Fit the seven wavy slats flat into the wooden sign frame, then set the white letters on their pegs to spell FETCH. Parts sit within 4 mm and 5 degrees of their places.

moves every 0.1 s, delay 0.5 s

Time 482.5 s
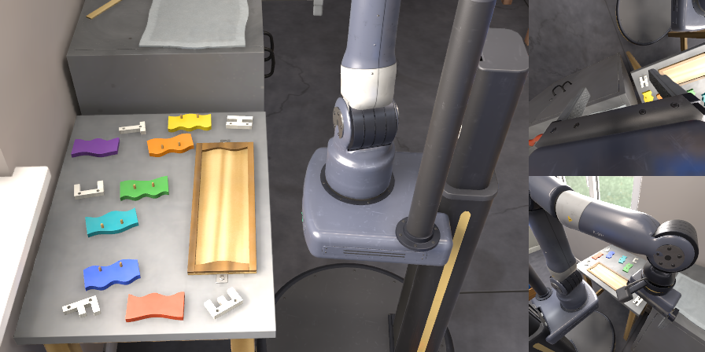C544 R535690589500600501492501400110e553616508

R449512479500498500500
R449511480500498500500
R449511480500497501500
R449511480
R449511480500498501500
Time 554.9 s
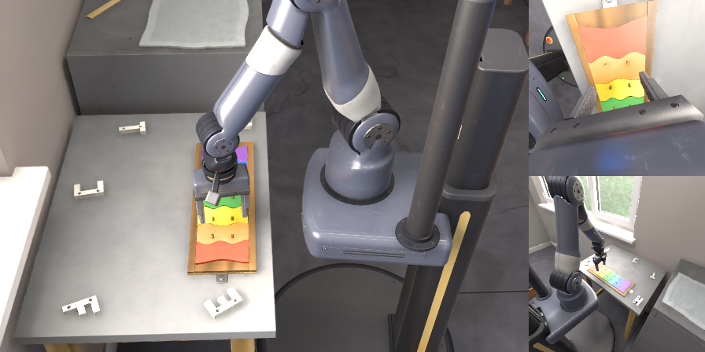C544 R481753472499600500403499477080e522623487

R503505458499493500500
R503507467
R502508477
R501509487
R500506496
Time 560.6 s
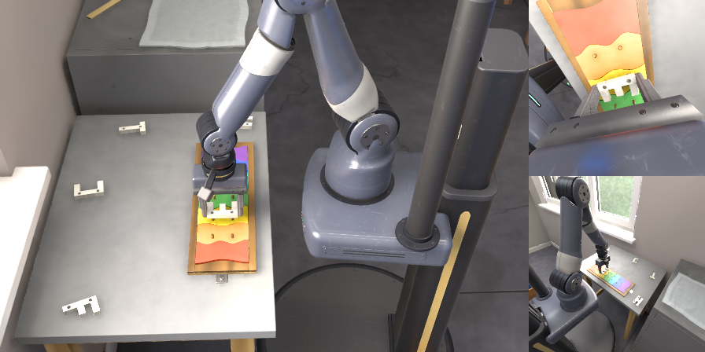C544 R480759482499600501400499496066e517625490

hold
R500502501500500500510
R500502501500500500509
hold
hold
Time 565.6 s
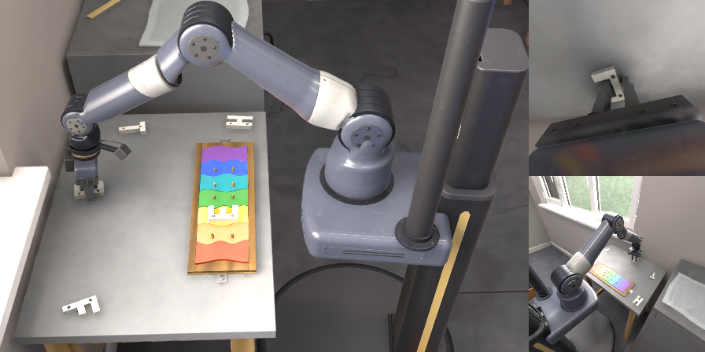C544 R401766504488599498521500402023e477659503

hold
hold
R501494500
R502487500
R510478500
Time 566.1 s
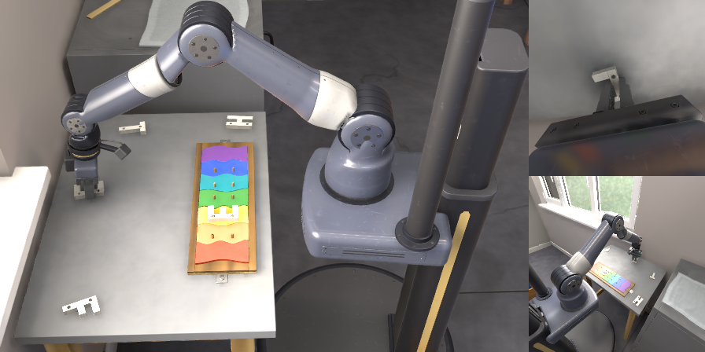C544 R401766504488599498521500402012e477659503

R520473501
R534477502500501500500
R546486502500502500500
R551493502500504500500
R552496502500505499500
R552498502500504499500
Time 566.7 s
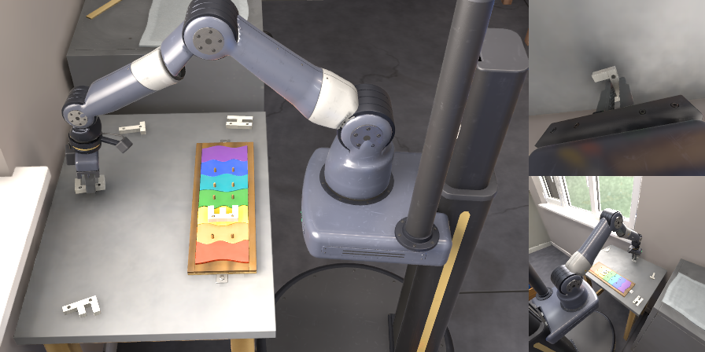C544 R404759504487599498521500402012e480655503

R553499502500505500500
R552499502500505500500
R553499502500505499500
R552499502500504499500
R552499501500504500500
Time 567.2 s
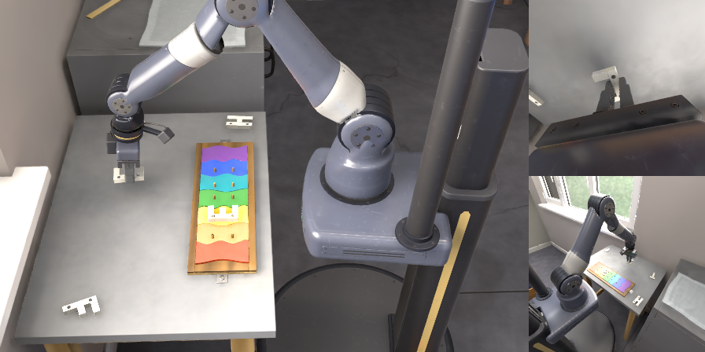C544 R429754505487599499515500401012e495638503

R549500501500503500500
R546502502500503499500
R539503502
R530504501
R519505501
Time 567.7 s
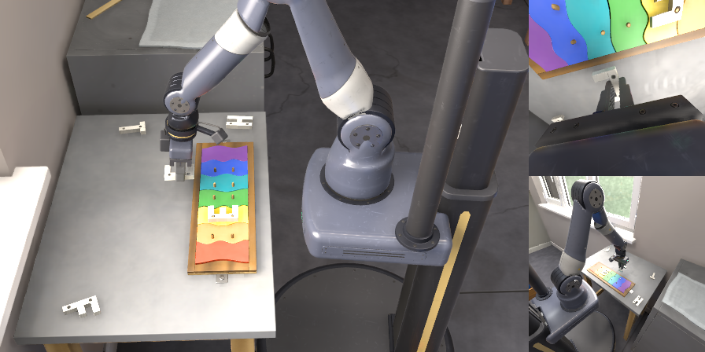C544 R457754506487599500506500400012e511627503

R510505501
R504503500
R501501500
hold
hold
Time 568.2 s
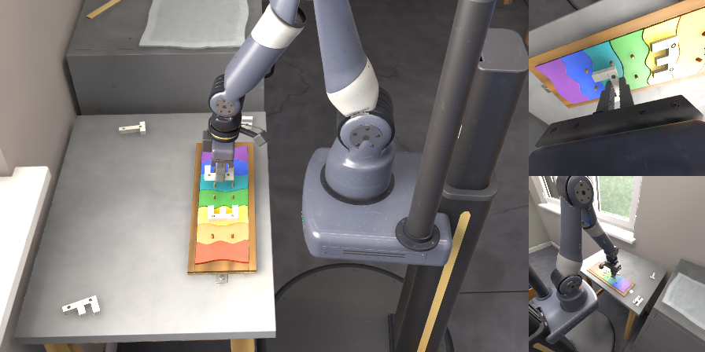C544 R478755507487599500503501400012e522622503

hold
hold
R500500500
R500501500
hold
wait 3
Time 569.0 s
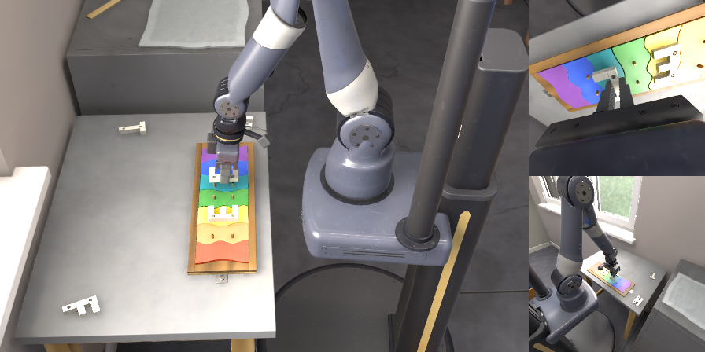C544 R480757507488599500503501400012e522622503

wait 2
R500502501500499500500
R500505502
R500507501
R501508501
R501509500
R500507500
R500504500
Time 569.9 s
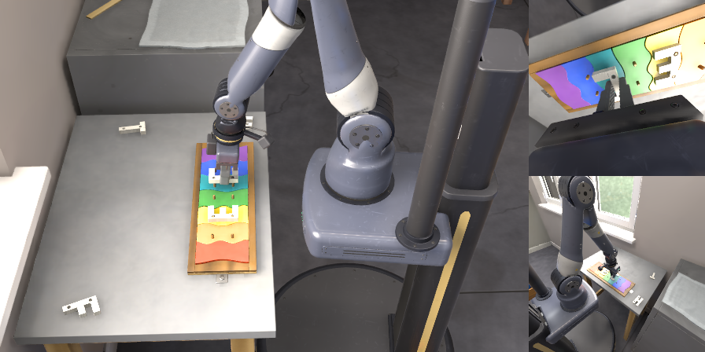C544 R479758507488599500504501400012e521622503

hold
hold
R501501501500500501510
R501501501500500501508
hold
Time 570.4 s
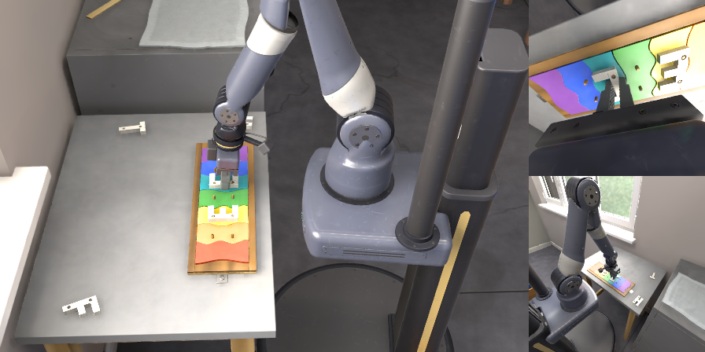C544 R479762507488599500504501400012e516625504

hold
R500496500
R500490500
R501485507500502499540
R502482520500506499540
R504484532500517499540
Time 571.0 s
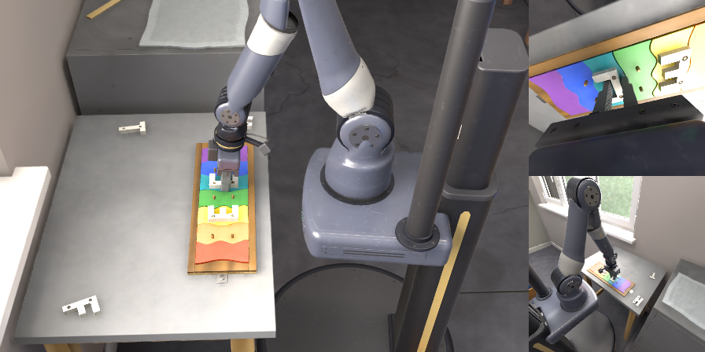C544 R480762507487599500504501400020e516625504

R506490541499532498540
R506495543499541497535
R506498541499544496500
R505500538499546497500
R505501537499545497500
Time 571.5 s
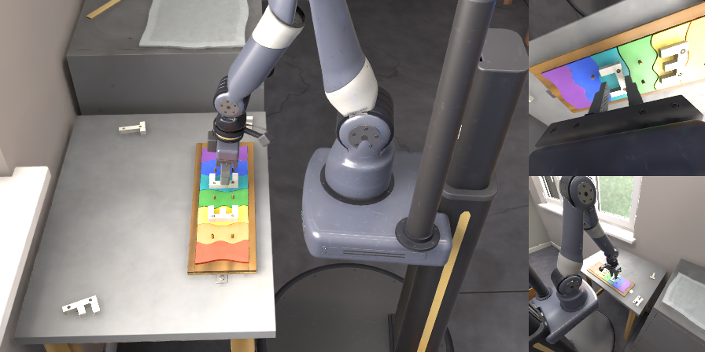C544 R480756511488599501500501400035e522622505

R506500537498545498500
R505500539497546498500
R505501539497542499500
R505503540498535500500
R505505537499523500500
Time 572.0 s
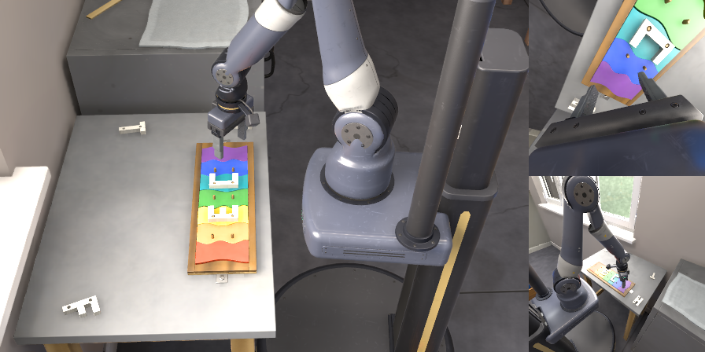C544 R483753533495600504433500426079e524622513

R504507532500510500500
R503508523
R502508513
R501506504
R500502501
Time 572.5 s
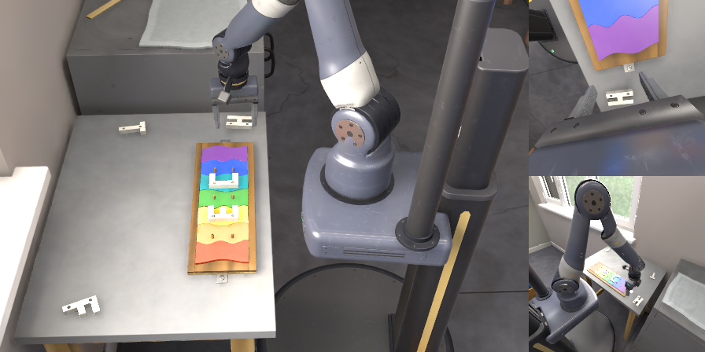C544 R485754554499600500400499496079e522626525

R500500500500500500500
hold
hold
hold
R500504500
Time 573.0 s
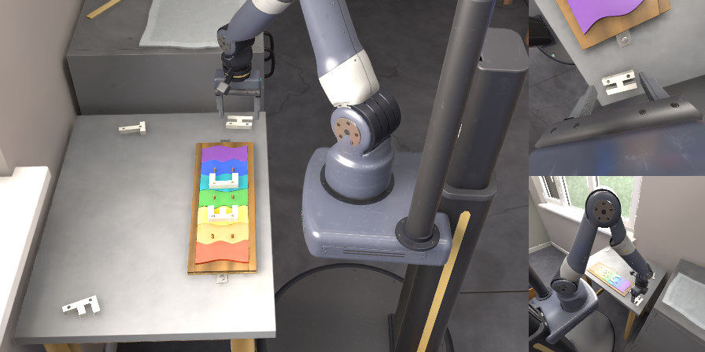C544 R487758565500600500400500505079e520629533

R500510501501500500500
R499513501
R500514500
R500512500
R501508500
R500504500
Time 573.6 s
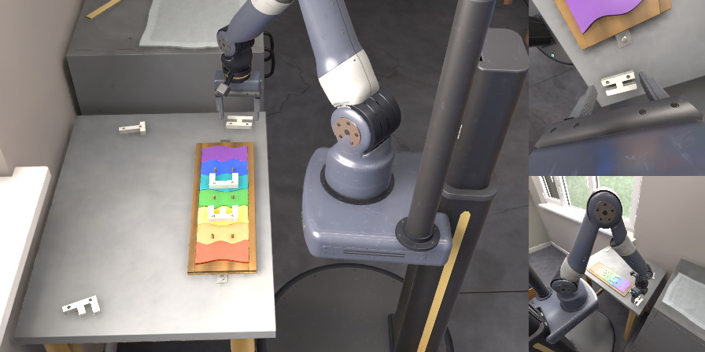C544 R486760565500600500400500505079e520630534

hold
hold
R501499500500500500477
hold
hold
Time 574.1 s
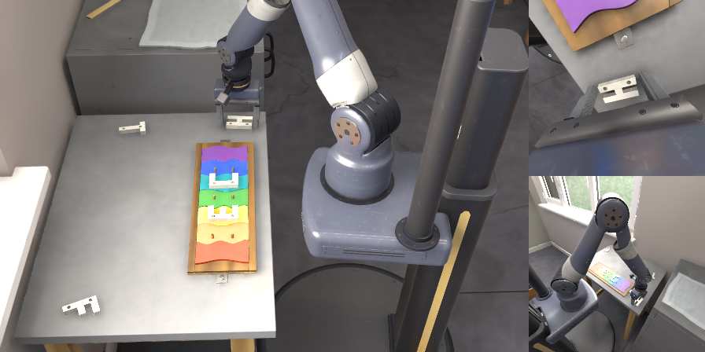C544 R486766566500600501400500505079e516633537

hold
hold
hold
hold
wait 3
R500494499
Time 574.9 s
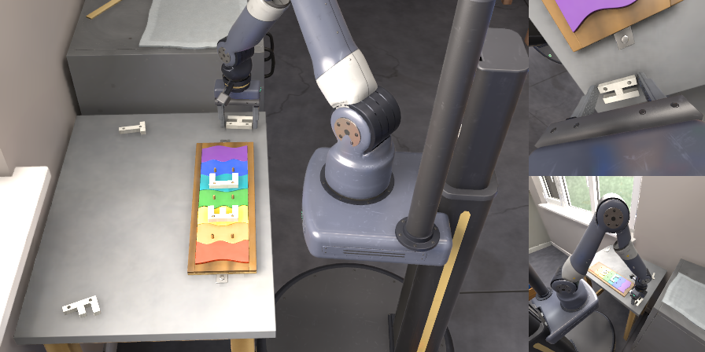C544 R486766566500600500400500505069e516634537

R500486498
R499478490
R497473480
R495478465500498500500
R493486454500497500500
R492493449500496500500
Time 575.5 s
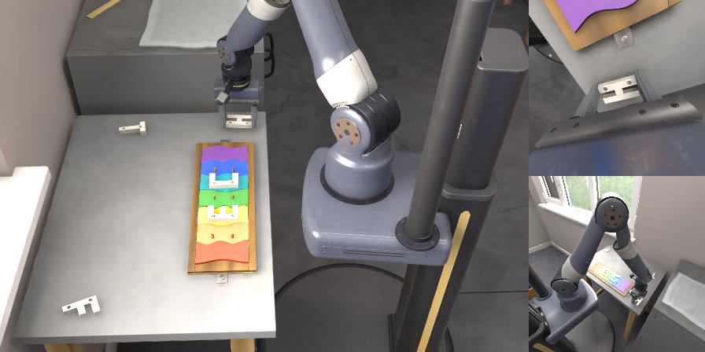C544 R486764565500600500400500505066e516633537

R492497449499496500500
R492500450499496500500
R493503453499497500500
R494504460
R496505469499499500500
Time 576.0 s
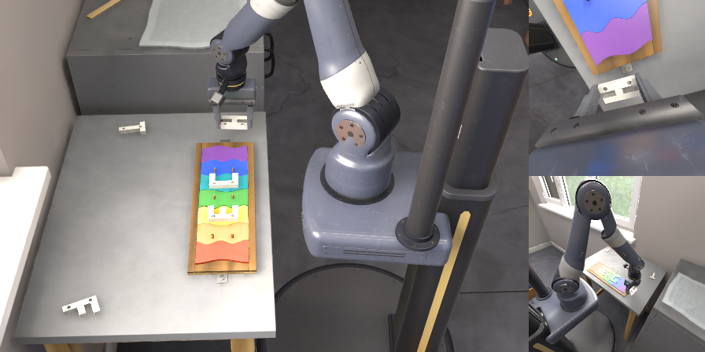C544 R484754548500600501400500503066e522625523

R497506481
R499507490
hold
hold
R500500500
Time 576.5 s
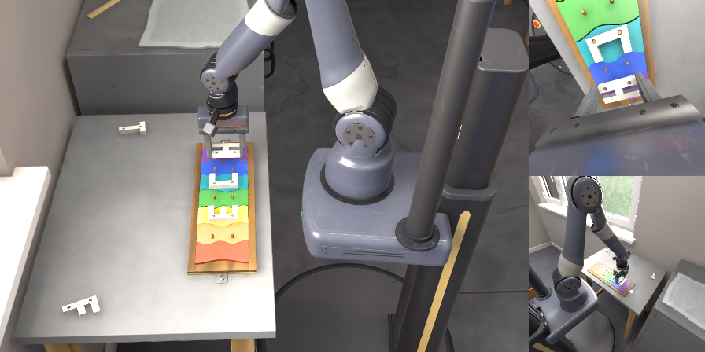C544 R480755524500600501400500497066e520623511

hold
hold
hold
hold
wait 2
R500502500
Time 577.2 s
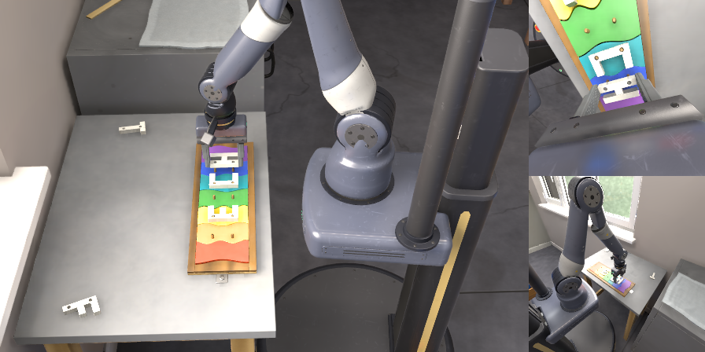C544 R479757520500600500400500497066e518624509

R500505500
R500507500501500501500
R500508500
R500508500
R500507501
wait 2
R501501500500500500513
hold
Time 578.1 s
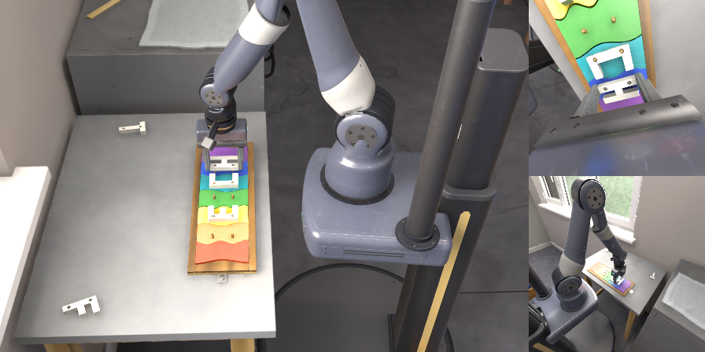C544 R479760519499600501400499497066e515626510

hold
hold
R500499501
R500493501
R498487502
